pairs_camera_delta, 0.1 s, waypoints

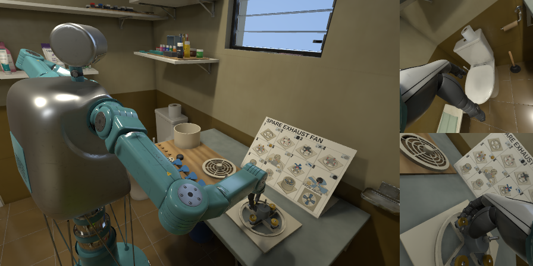R 209 275 812, -4 90 42, 59 -32 74, 14, tips 9 32 123, 25 60 124, 7 62 124. L -559 -111 1296, -4 91 42, -28 40 -87, 96, tips 15 12 123, 21 -106 124, 4 -106 125. Base. Camera 627, 4 -91 -42

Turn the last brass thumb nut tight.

R: position x=+0 y=+1 z=+2 rotation rx=-1.0 ry=+17.9 rz=+8.8 grip=-13 thumb thumb_x=+15 thumb_y=+27 thumb_z=-11 index index_x=-3 index_y=-10 index_z=-4 middle middle_x=-1 middle_y=-12 middle_z=-5 | L: position x=+1 y=+0 z=+0 rotation rx=-0.2 ry=+0.3 rz=+0.3 | base forward=+0 left=+0 turn_left=+0.0
